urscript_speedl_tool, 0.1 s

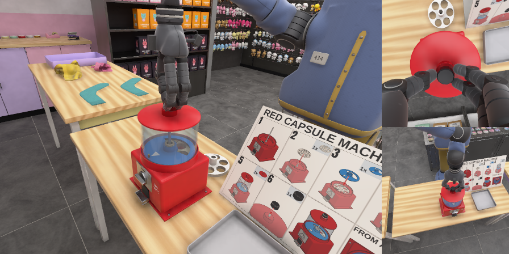R -47 204 521, -1 100 -1, 45 0 -89, 29, tips 0 -27 177, 15 24 178, -15 24 178. Camera 1243, 2 48 88, 100 -4 0

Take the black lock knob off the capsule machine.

speedl(in_tool([0.003, -0.003, -0.002, 0.00, 0.01, 0.04]), a=5)
rq_move(214)
set_thumb([0.000, 0.000, 0.000])
set_index([0.000, -0.026, 0.000])
set_middle([0.000, -0.026, 0.001])
